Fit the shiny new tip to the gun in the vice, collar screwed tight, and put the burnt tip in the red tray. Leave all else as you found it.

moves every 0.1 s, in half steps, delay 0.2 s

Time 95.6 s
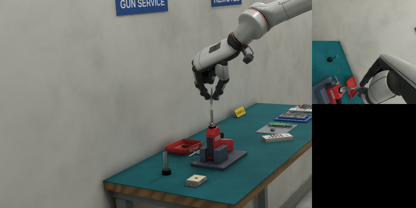C511 R537573636502589545403491522000t521551677i523577678m509563596r486559585l469557578e653492548

hold
hold
R502500500
hold
hold
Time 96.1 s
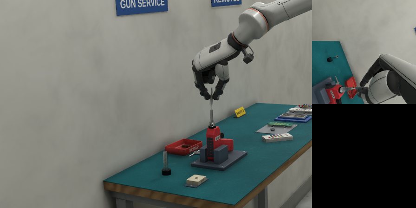C511 R537573636502589546403491522000t521551677i523577678m509563596r486559585l469557578e653492548

R500506500
R500514500
R502518500
R502516500
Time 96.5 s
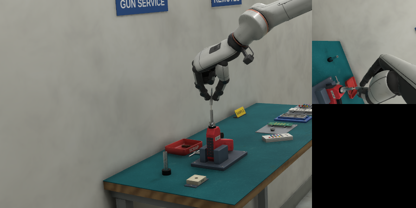C511 R537574636502589546403491522000t521551677i523577678m509563596r486559585l469557578e652491549

R502512500
R502510500
hold
hold
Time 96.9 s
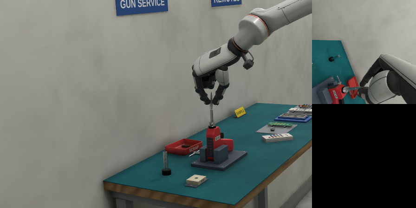C511 R537577636502589546403491522000t521552677i523578678m509563596r486559585l469557578e652491549

R502500502
hold
Rt501502499i500497499m500500501r500500501
Rt500501500i500499500m500500501r500500501
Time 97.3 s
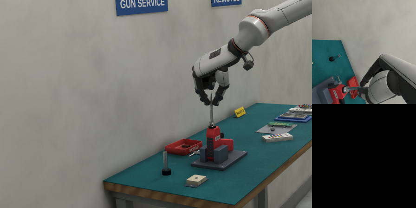C511 R537577636502589546403491522000t521552677i523578678m509563596r486559585l469557578e652491549

Rt500499500i500501500m500500499r500500499
Rt500498500i500501500m500500499r500500499
R502500500500498500500t500498500i500502500
Rt500497500i500502500
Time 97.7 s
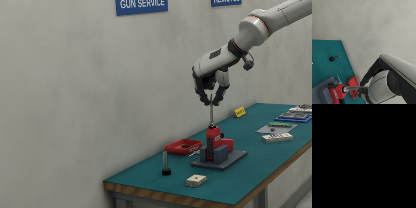C511 R537577636502589546403491522000t521551677i523579678m509563596r486559585l469557578e652491549

R502496500t500496500i499506500m500500502r500500501l500500501
R501482494t500497500m500499505r500500503l500500502
R498466488500502500500m500498505r499501505l501498504
R496458486m500499505l501498504
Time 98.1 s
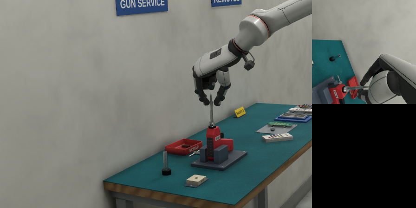C511 R537576635502589546403491521005t521547677i522584678m509562598r486558586l469557579e652491549

R494456485r500500503l501499504
R485452482m500500503r500499502
R475452481m499501503r500499502
R471458482r500499502l500500501
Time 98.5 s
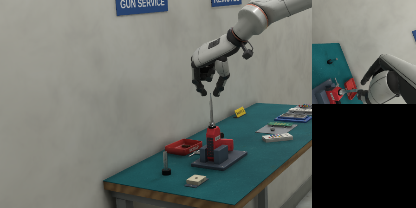C511 R536567632502589546403491522006t521547677i522586678m509561603r486559591l470555583e655492548

R473466483
R484478490r500499502
hold
hold
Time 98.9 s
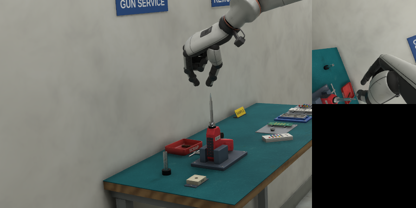C511 R530560628502589546403491522006t521547677i522586678m508562605r486558593l469555584e654492550

hold
R483518494506504497500
R466538485512506496500
R451554479516508496500t501501500
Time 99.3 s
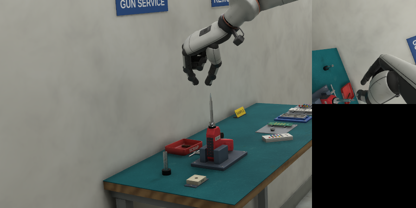C511 R530559628503589546403491523006t521547677i522586678m508562606r486557594l469555584e654492550

R446558475518510496500
R440564472519510493500
R433570469521510493500
R429574469521512493500
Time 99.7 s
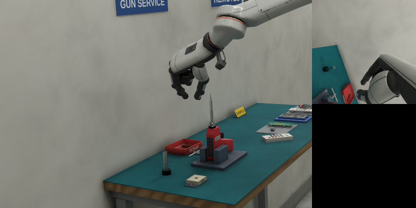C511 R518573623511582556405493530005t522548677i522586678m508562606r486557594l469555584e640490557

R431574469521512493500
R435576471521510493500
R442580474519510491500
R453586480515508494500
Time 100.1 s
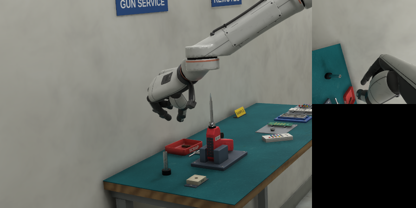C511 R503589617522571567408493538005t522548677i522586678m508562606r486557594l469555584e613495559

R468592486510504497500
R485580492506502497500
R496562499
R500534500
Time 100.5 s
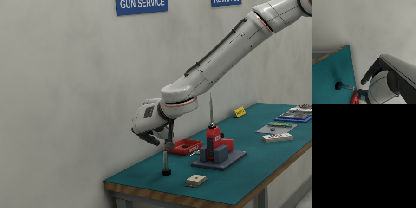C511 R496606614528565571409494542005t522548677i522586678m508562606r486557594l469555584e596502557

R504512499
hold
hold
hold
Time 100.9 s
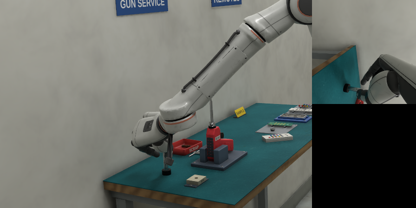C511 R495612614528564571409494542005t522548677i522586678m508562606r486557594l469555584e590506557

hold
hold
R502496502
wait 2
R504500501
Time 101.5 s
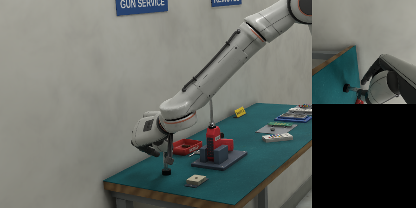C511 R495612614528565571409494542005t522548677i522586678m508562606r486557594l469555584e591506557

R507510505
R507518509
R508522513
R508522513
R508520513
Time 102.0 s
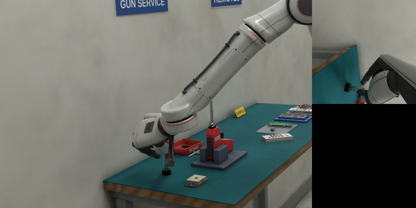C511 R496615615528565571409494542005t522548677i522586678m508562606r486557594l469555584e589507558

R508516513
R508512513
R508510511
R505504507
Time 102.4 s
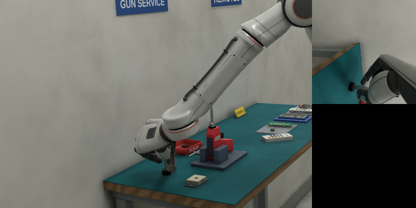C511 R497619618528564571409494542005t522548677i522586678m508562606r486557594l469555584e588508559

hold
hold
hold
Rt500503500i501496500
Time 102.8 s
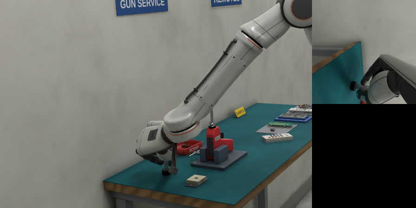C511 R497621619528564571409494542005t522548677i522586678m508562606r486557594l469555584e588508559

Rt500505500i501494500
Ri501494500
Rt500501500i500498500
Rt500504498i500495498m500500499r500500499l501501499
Rt500509497i501491496m501499495r500500496l501501497
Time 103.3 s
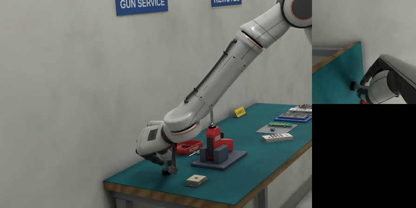C511 R497620619528564571409494542001t522550677i523582679m508562606r486557594l469555584e588508559

Rt501512496i502488496l501501496
R502488500i502490497m500500495r500500496l501501496
R502474500m500500495r500500496l501501496
R502460500r500500496
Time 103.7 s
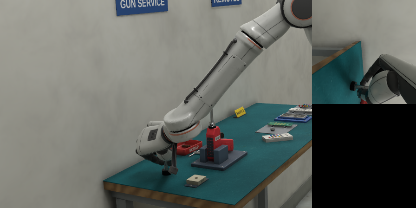C511 R497620619528564571409494542000t521551676i523580678m509562601r486557590l470556581e588508559

R506452501m500500496r500501496l500501497
R517434506500498502500m500500496r500501496l500501497
R530420512
R545410518500498500500m500500496r500501496l500501497
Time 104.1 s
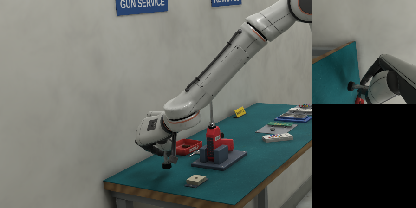C511 R499610620527564571409493541000t521551676i523581678m509562596r486558585l470558576e595503559

R553408519500496498500t502511497m500500496r500501496l500501497
R555406521500496500500
R556406523500496500500m500501497r499502498
R556408523
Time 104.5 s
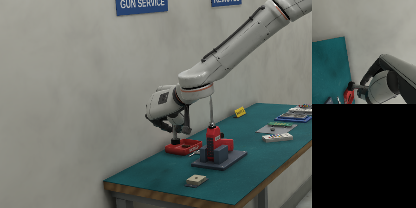C511 R509590624524565572408493538000t522551676i523581678m509562591r486559581l469559573e614494559

R558406522500498500500
R557408520500496500500
R558404522
R556406523500498498500
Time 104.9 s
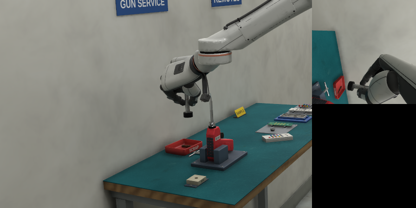C511 R519573628522565573407492535000t522551676i523581678m509563589r486560580l469559573e629491558

R556414523500496498500
R558440522
R555472521500498500500
R534512513
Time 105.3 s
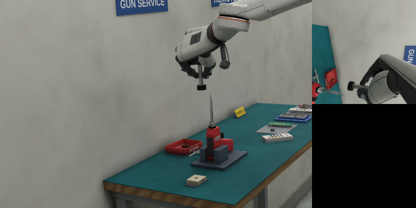C511 R531553633519565574405492532000t522551676i523581678m509563589r486560580l469559573e648491555

R513534506
R500530502
hold
hold
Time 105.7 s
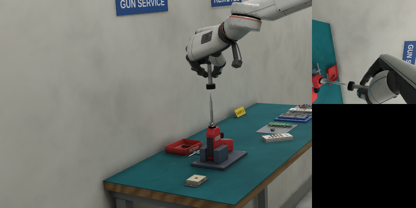C511 R537557635519565574405493531000t522551676i523581678m509563589r485560580l469559573e654491552

R502500500
R502502500
R500510500
R498520500
